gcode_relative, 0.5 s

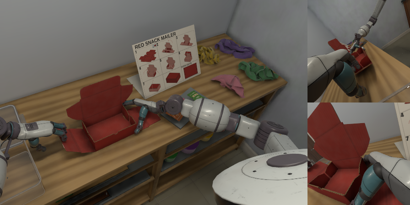R 787 -73 25, -7 81 -58, 100 9 0, 119, tips 21 -26 145, 30 139 148, 7 137 149. L 769 277 109, 5 -26 -96, 0 97 -26, 68, tips 22 -11 153, 30 -99 155, 6 -99 154. Base. Camera 115 306 1034, 52 -41 -75, -53 -84 10

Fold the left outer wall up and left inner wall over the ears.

T1 M100 (index) -0.5 0.9 -0.3
T2 G91 G1 X-0.4 Y18.2 Z3.8 A3.0 B-1.4 C0.0 S45.7
T2 M100 (thumb) 0.1 -11.0 -0.9
T2 M100 (index) -0.1 9.8 -0.9
T2 M100 (middle) 0.1 6.8 -0.5
